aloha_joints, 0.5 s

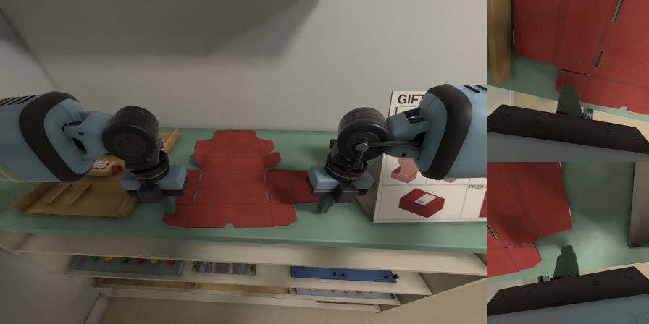R joints 149 39 -118 113 -74 74 -117, 471 -181 26, -1 0 -100, 6 -100 0, 0. L joints 137 46 -102 118 99 -85 74, 451 192 30, 0 0 -100, 6 -100 0, 0. Torso joints 331. Base. Camera 223 4 380, 76 4 -65, 5 -100 0
[2.397, 0.805, -1.774, 2.062, 1.729, -1.476, 1.289, 0.00, 2.600, 0.682, -2.054, 1.967, -1.283, 1.287, -2.043, 0.00, 0.331, 0.000, 0.000, 0.000]

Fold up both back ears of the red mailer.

[2.380, 0.821, -1.728, 1.825, 1.720, -1.433, 1.062, 0.00, 2.549, 0.544, -2.015, 1.668, -1.387, 1.152, -2.127, 0.00, 0.330, 0.000, 0.000, 0.000]
